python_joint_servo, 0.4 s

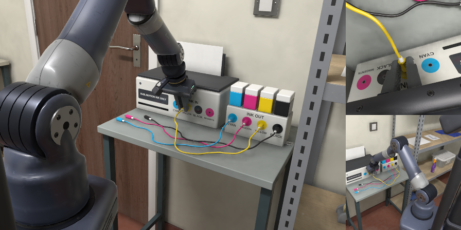R joints 19 53 74 -7 29 13, 642 -212 68, 38 -19 -91, 44 90 0, 13. Torso joints 514. Camera -397 -266 458, 92 8 -38, 10 -99 3
arm.servo_j([0.328, 0.919, 1.285, -0.119, 0.506, 0.221])
arm.gripper.move(0.013)
torso.move(0.514)

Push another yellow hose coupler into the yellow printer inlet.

arm.servo_j([0.332, 0.951, 1.220, -0.107, 0.533, 0.204])
arm.gripper.move(0.000)
